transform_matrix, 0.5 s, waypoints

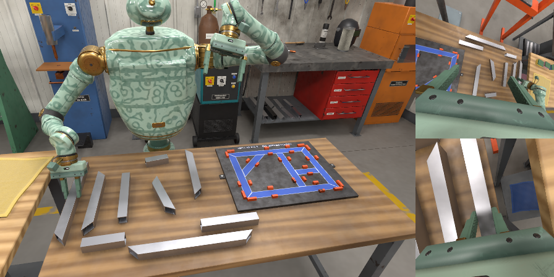R 416 -345 31, 38 -2 -92, -7 -100 -1, 32. L 409 210 454, 50 -26 -82, -10 -97 24, 110. Base. Camera 1209 -53 739, -81 22 -54, 24 97 3
right matrix: 0.921 -0.067 0.383 0.416 -0.065 -0.998 -0.018 -0.345 0.383 -0.009 -0.924 0.031; gripper: 0.032
left matrix: 0.857 -0.104 0.504 0.409 0.036 -0.965 -0.260 0.210 0.513 0.241 -0.824 0.454; gripper: 0.110
base: 0.000 0.000 0.000

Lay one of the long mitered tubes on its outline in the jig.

right matrix: 0.924 -0.039 0.380 0.416 -0.039 -0.999 -0.006 -0.338 0.380 -0.009 -0.925 0.084; gripper: 0.000
left matrix: 0.858 -0.104 0.504 0.409 0.036 -0.965 -0.260 0.210 0.513 0.241 -0.824 0.454
